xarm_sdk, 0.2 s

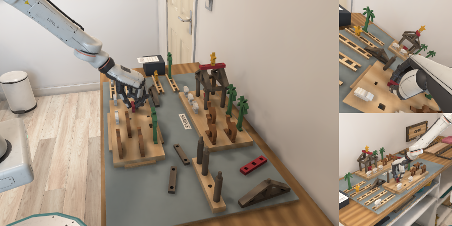R 592 94 68, 1 1 -100, 96 -29 1, 9, tips 21 51 177, 34 81 178, 9 81 178, -14 61 79, -31 60 72. Base. Camera 280 -807 630, 40 74 -54, 88 -48 -1
arm.set_servo_cartesian([592.3, 94.0, 67.9, 179.6, -0.6, 73.3])
arm.set_gripper_position(54)
arm.move_thumb(21.3, 51.1, 176.6)
arm.move_index(33.5, 81.0, 178.1)
arm.move_middle(8.8, 81.1, 178.0)
arm.move_ring(-14.3, 61.3, 79.5)
arm.move_little(-31.2, 59.7, 72.1)
base.move(0.0, 0.0, 0.0)

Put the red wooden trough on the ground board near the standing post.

arm.set_servo_cartesian([592.2, 94.0, 67.0, 179.6, -0.6, 73.3])
arm.set_gripper_position(70)
arm.move_thumb(21.3, 49.6, 176.5)
arm.move_index(33.4, 82.2, 177.9)
arm.move_middle(8.7, 82.4, 177.7)
arm.move_ring(-14.7, 61.0, 79.5)
arm.move_little(-30.4, 58.9, 72.4)
